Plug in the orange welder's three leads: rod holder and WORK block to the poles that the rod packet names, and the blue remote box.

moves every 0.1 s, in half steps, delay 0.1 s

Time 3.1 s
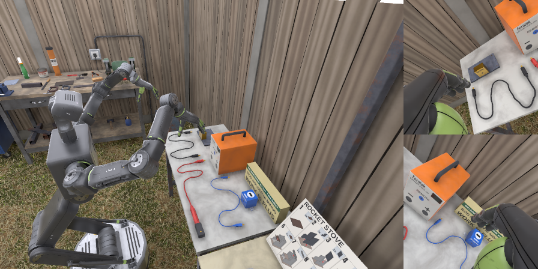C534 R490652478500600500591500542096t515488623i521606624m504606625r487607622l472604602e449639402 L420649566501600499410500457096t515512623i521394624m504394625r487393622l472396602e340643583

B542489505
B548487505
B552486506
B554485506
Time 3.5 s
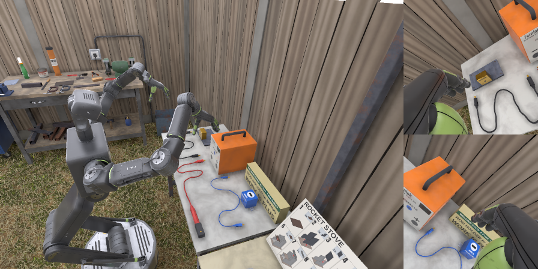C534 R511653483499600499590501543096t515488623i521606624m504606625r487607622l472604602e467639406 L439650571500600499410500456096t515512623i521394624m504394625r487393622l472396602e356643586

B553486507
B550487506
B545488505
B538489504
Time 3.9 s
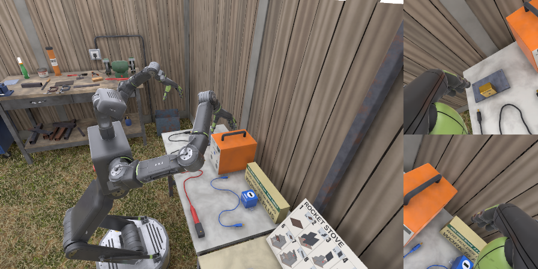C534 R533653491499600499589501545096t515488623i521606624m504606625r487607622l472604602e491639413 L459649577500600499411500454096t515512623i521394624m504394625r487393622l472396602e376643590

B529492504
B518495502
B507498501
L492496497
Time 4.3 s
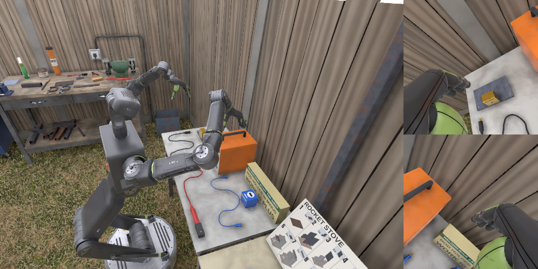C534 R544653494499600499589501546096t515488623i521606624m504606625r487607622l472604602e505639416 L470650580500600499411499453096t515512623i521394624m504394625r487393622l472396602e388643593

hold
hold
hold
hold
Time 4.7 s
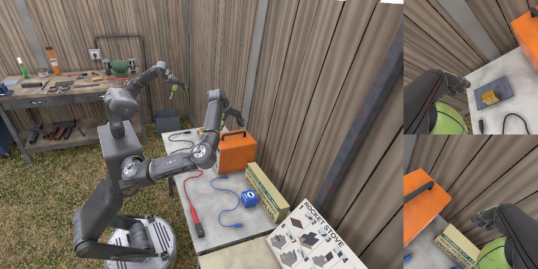C534 R542652494500600500589500546096t515488623i521606624m504606625r487607622l472604602e505639416 L468649579501600499411500453096t515512623i521394624m504394625r487393622l472396602e388643593

hold
hold
hold
hold
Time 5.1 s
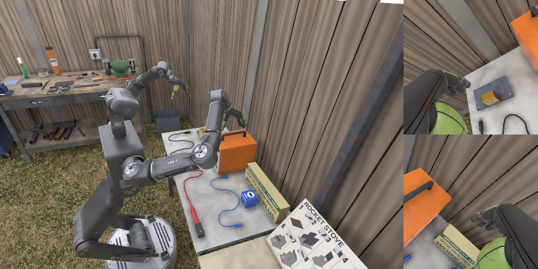C534 R543653494499600499589501546096t515488623i521606624m504606625r487607622l472604602e505639417 L469649579500600499412500453096t515512623i521394624m504394625r487393622l472396602e388643593

hold
Rr500499500
Ri501500500m501500500r500480501l501492504
Ri502500500m502500500r501448487l503463506
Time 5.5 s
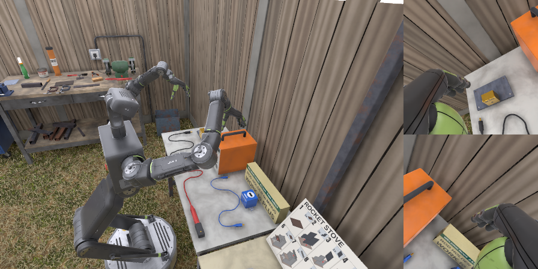C534 R543652494499600499589501546096t515488623i521606624m504606625r487606622l472604602e505639417 L469649579500600499412500453096t515512623i521394624m504394625r487393622l472396602e388643593

Ri502500500r502437457l507439486
Rr502458447l506446460
Rr502486461l505473456
Rr501499487l501496474
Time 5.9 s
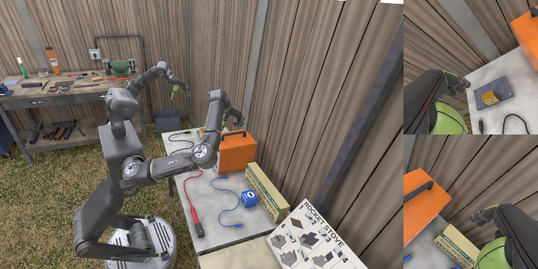C534 R543652494499600499589501546096t515488623i523606624m506606625r489540576l479539579e505639417 L469649579500600499412500453096t515512623i521394624m504394625r487393622l472396602e388643593

Rr500500498l500500491
R499502496500502500500t500505501i501493501m500494500r500500497l500501494
R500514484500510500500t500512501i501485501m500488500
R499532466502522500500t500513501i500486501m500488500
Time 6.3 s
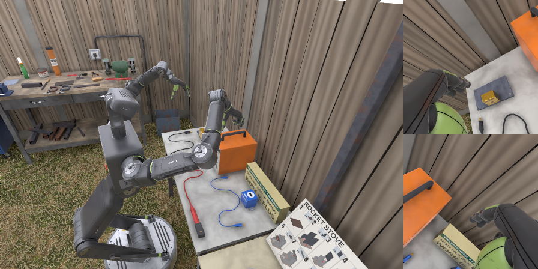C534 R543653494499600499589501545096t515491624i524601625m506603625r490540568l479539561e505639417 L469649579500600499412500453096t515512623i521394624m504394625r487393622l472396602e388643593

R501554445502536500500t500513500i500489500m500488500
R504572427502548498500t500512500i500489500m500488500
R505588415504558497500t500513500i500489500m500488500
R506596408504564499500t500513500i500489500m501488500
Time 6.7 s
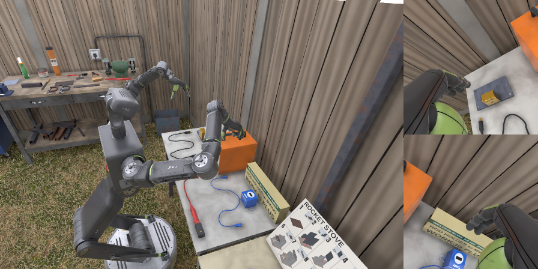C534 R544666481501600501599499517063t515507624i524584626m506587625r490540566l479539559e506644407 L469649579500600499412500453096t515512623i521394624m504394625r487393622l472396602e388643593

R506598406504566499500t500511500i500488500m501488500
R506598406504566499500t500510500i500488500m500488500
R504598407502568500500t500509500i500494500m500489500
R504598407502568500500t500504500i500496500m500495500e491528463
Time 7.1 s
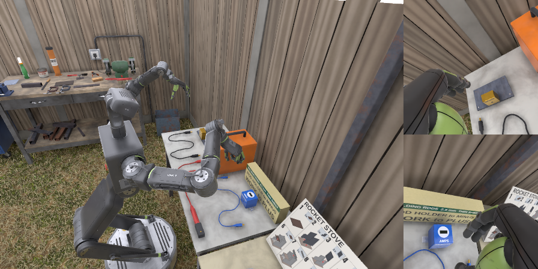C534 R546688461503600503595498468034t515521624i524570626m506572625r490540566l479539559e505654395 L469649579500600499412500453096t515512623i521394624m504394625r487393622l472396602e388643593

R504598407504566497500t500503500m500497500e487520463
R504596407504566497500t500503499i500496499m500497499e489532467
R504598407504568499500t501516496i499491498m499491497r500500498l500500498
R506598406502568500500t500505499i499497499m500497499r500500499l501500500
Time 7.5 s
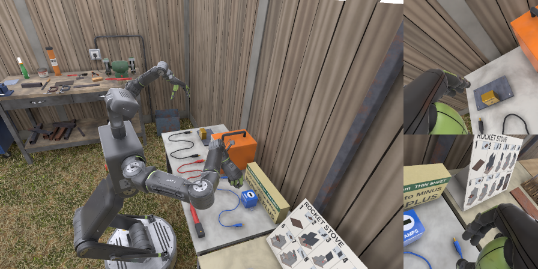C534 R547709441506600503568498427024t515526624i524566625m506566625r490540566l479539559e503660386 L469649579500600499412500453096t515512623i521394624m504394625r487393622l472396602e388643593

R506598408502566498500t500498501i500503501m500502501l500500501
R504596413504564497500r500500501
R503594431504550497500m500503501
R502586453502532500500
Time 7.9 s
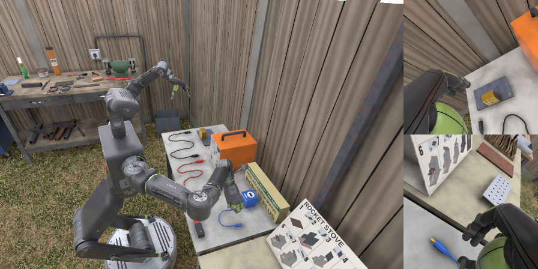C534 R548731422508600502526500404023t515528624i524567626m506566625r490540566l478539560e501670381 L469649579500600499412500453096t515512623i521394624m504394625r487393622l472396602e388643593

R499568478500516500500
R499546494
R498522500
hold
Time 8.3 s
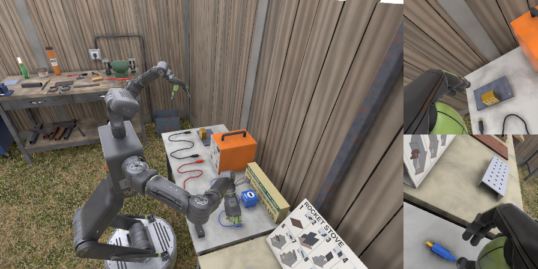C534 R548745418508600501516500401024t515527624i524567626m506566625r490540566l478539560e501675381 L469649579500600499412500453096t515512623i521394624m504394625r487393622l472396602e388643593

hold
hold
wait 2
R498496500
R498494500
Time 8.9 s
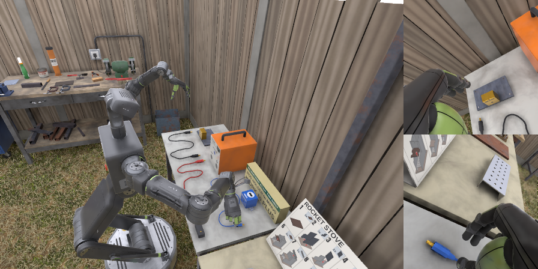C534 R548745418509600502516500401024t515527624i524567626m506566625r490540566l478539560e501676381 L469649579500600499412500453096t515512623i521394624m504394625r487393622l472396602e388643593

hold
hold
hold
R506508501500502500500
R515520504500506500500
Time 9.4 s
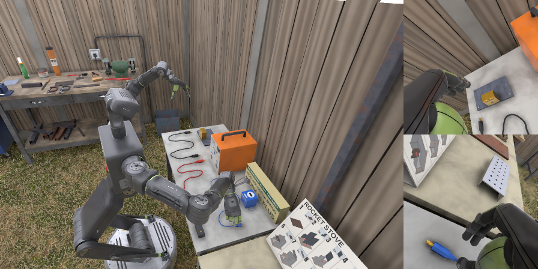C534 R548744418509600502516500401024t515527624i524567626m506566625r490540566l478539560e501675381 L469649579500600499412500453096t515512623i521394624m504394625r487393622l472396602e388643593

R521532505500508500500
R523538505500506500500
R515534504500504498500
R504526501
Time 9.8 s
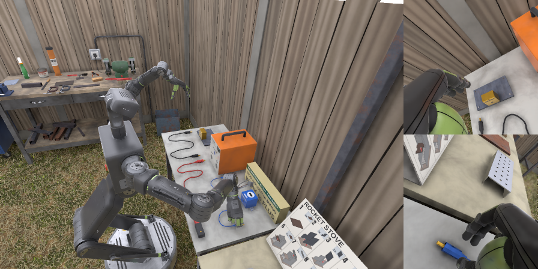C534 R553751419508600501512500401024t515527624i524567626m506566625r490540566l478539560e503678386 L469649579500600499412500453096t515512623i521394624m504394625r487393622l472396602e388643593

R498512500
R498502498500500500500
hold
hold
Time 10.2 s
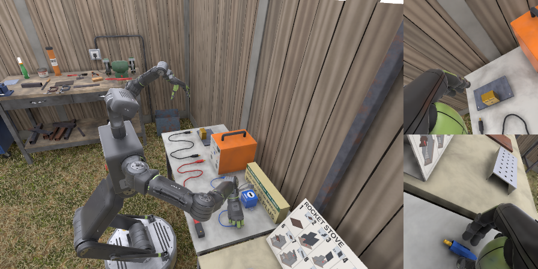C534 R553754419509600501511500401024t515527624i524567626m506566625r490540566l478539560e504680387 L469649579500600499412500453096t515512623i521394624m504394625r487393622l472396602e388643593

R498498500
R498502500
R498508500
R498510500
R498508500
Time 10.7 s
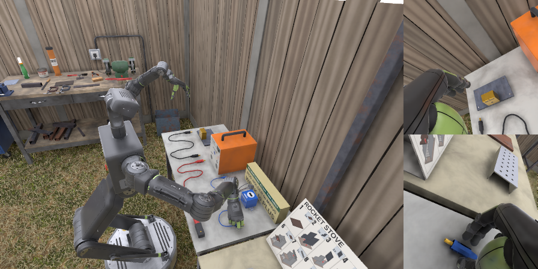C534 R553756419509600501511500401024t515527624i524567626m506566625r490540566l478539560e504680387 L469649579500600499412500453096t515512623i521394624m504394625r487393622l472396602e388643593

R498508500
R500508500
R500508500e503496506
R498510498
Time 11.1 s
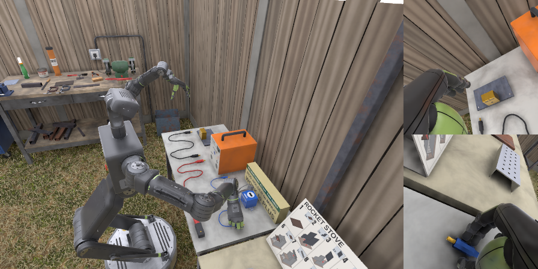C534 R554758419509600501511500401024t515527624i524567626m506566625r490540566l478539560e504681388 L469649579500600499412500453096t515512623i521394624m504394625r487393622l472396602e388643593

R498496500m500501501e497502496
hold
Rm500501501
hold
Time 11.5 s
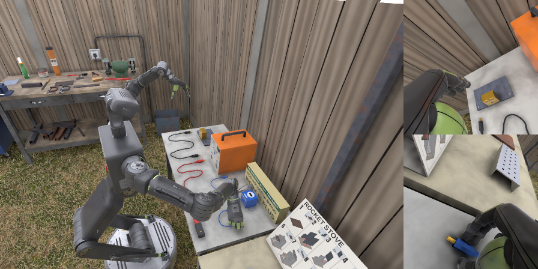C534 R554758419509600501511500401025t515527624i524567626m506566625r490540566l478539560e504681388 L469649579500600499412500453096t515512623i521394624m504394625r487393622l472396602e388643593

Rm500501500
hold
Rt500505500i500494500m500495500
R496498499m500495500
Rt500505500i500493500m500495500
Rt500504500i500493499m500495500
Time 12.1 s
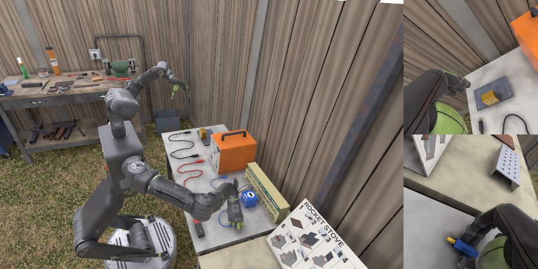C534 R553758419509600501511500401018t515530624i524563626m506563625r490540566l478539560e504681388 L469649579500600499412500453096t515512623i521394624m504394625r487393622l472396602e388643593

Rt500504500i500493499m500495500
Rt500499500i500499500m500495500
Rt500505498i499498499m500499499
Rt501513496i499495498m500496498r500501498l501500498
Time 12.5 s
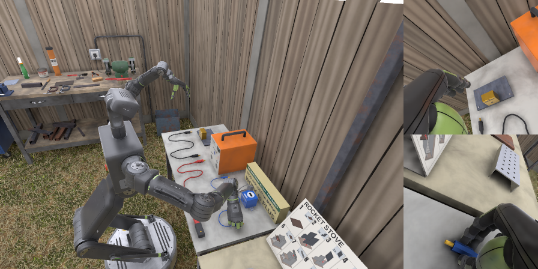C534 R553758419509600501511500401012t515531625i524558626m506559626r490540566l478539560e504681388 L469649579500600499412500453096t515512623i521394624m504394625r487393622l472396602e388643593

Rt502521493i498491496m500494496r500500497
Rt502520493i498490496m499492496l501500497
R498490500i498489496m499491496r500500497
R500474500r500500497l501500497
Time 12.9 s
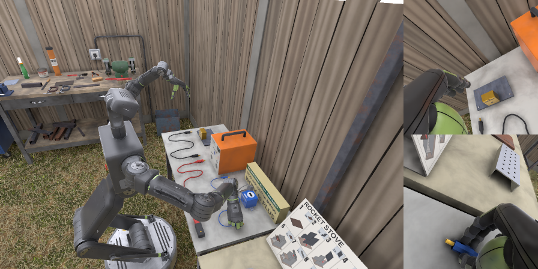C534 R553758419509600501511500401010t515534624i524558625m506559625r490540564l479539558e504681388 L469649579500600499412500453096t515512623i521394624m504394625r487393622l472396602e388643592

R500456502r500500497
R499440504502498502500r500500497l500500498
R493444523510494503500r500500497l500500498
R486464558525486505500
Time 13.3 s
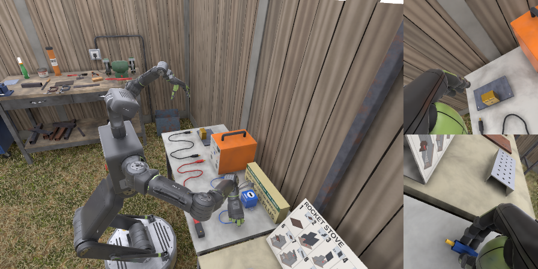C534 R553750420508600501512500401009t515534624i524558625m506559625r491540560l479539555e504678386 L469649579500600499412500453096t515512623i521394624m504394625r487393622l472396602e388643593

R479488586537480507500r500501498l500501498
R479504596542478509500
R485516587538480509500
R501522566527484506500r499501499l500501499
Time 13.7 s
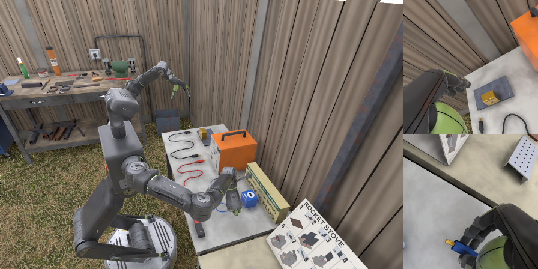C534 R550746437502597525523524406009t515534624i524558625m506559625r491541558l479540552e503677385 L469649579500600499412500453096t515512623i521394624m504394625r487393622l472396602e388643593

R514526543516490502500
R521524521
R517518508502500500500r500501499l500501499
hold
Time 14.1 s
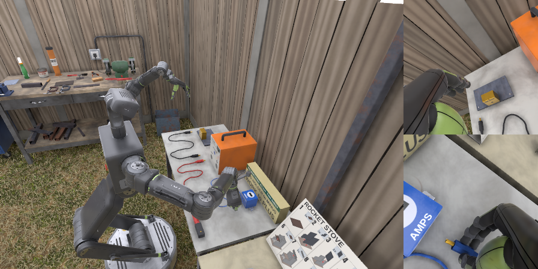C534 R552752448496592538530538412009t515534624i524558625m506559625r490541557l478541552e505680389 L469649579500600499412500453096t515512623i521394624m504394625r487393622l472396602e388643593

R500500500
hold
hold
hold
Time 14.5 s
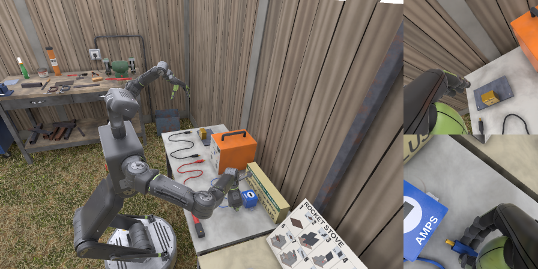C534 R553753448496592538529538412009t515534624i524558625m506559625r490542556l478542551e505681390 L469649579500600499412500453096t515512623i521394624m504394625r487393622l472396602e388643593

R498496502498506502500
R499494506498512502500
R505494507500510502500
R511496507
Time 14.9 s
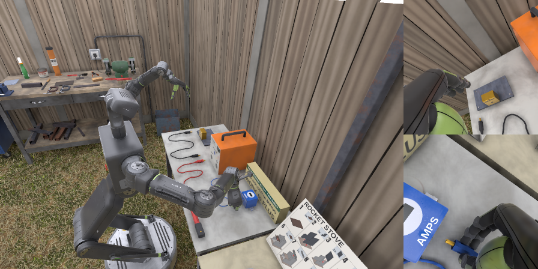C534 R553753449497592538524537410009t515534624i524558625m506559625r490542556l478542551e506681392 L469649579500600499412500453096t515512623i521394624m504394625r487393622l472396602e388643593

R515498504
R513498504
R506498501
hold
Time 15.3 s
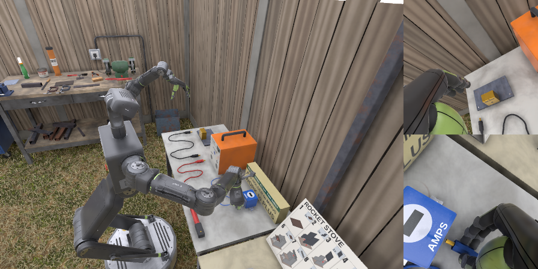C534 R556753450497592538523538410009t515534624i524558625m506559625r490542556l478542551e507681395 L469649579500600499412500453096t515512623i521394624m504394625r487393622l472396602e388643593

hold
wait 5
R502498500500502500500
R506498501
R508498503
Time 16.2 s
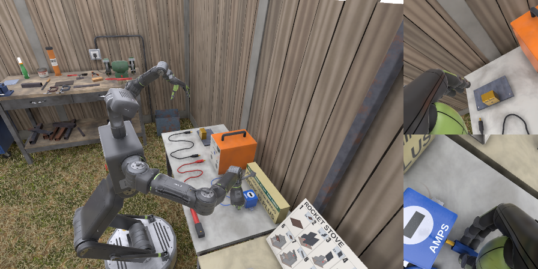C534 R557753450498592538523538410009t515534624i524558625m506559625r490542556l478542551e507681395 L469649579500600499412500453096t515512623i521394624m504394625r487393622l472396602e388643593

R508496503
R508496503
R508498503
R510498503
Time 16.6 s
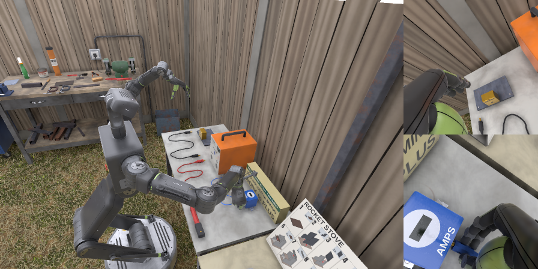C534 R559753451497592538522538410009t515534624i524558625m506559625r490542556l478542551e508681397 L469649579500600499412500453096t515512623i521394624m504394625r487393622l472396602e388643593

R513496504
R513496506
R513498504
R498498500500500500500
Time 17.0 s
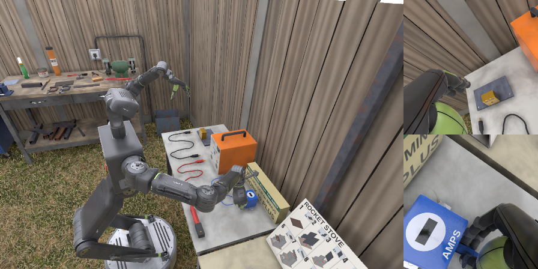C534 R560753451497593538522537410009t513534624i524558625m506559625r490542556l478542551e508682399 L469649579500600499411500453096t515512623i521394624m504394625r487393622l472396602e388643593

R496496501t506519493r500501500
hold
hold
R500496500502500498500
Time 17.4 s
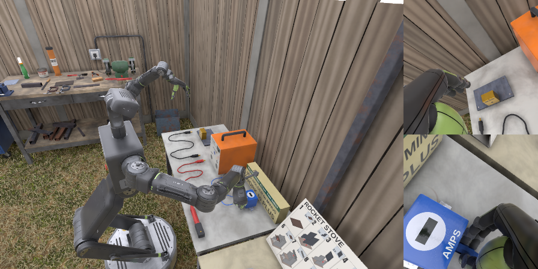C534 R560753451497593538522537410009t515534624i524558625m506559625r490543556l478542551e508682399 L469649579500600499412500453096t515512623i521394624m504394625r487393622l472396602e388643592

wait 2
Rt505530487i497484493m499485492
R502496502500500498500t506537481i496479491m499481490
R505496503t507538480i496479490
R507496505t507538480m499481490
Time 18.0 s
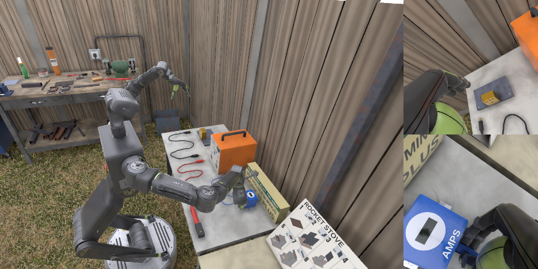C534 R560753451497592538522538410008t514534624i523557625m506559625r490543556l478542551e508682399 L469649579500600499412500453096t515512623i521394624m504394625r487393622l472396602e388643593

R509496507502500498500
R511496509
R512496511
R514496512
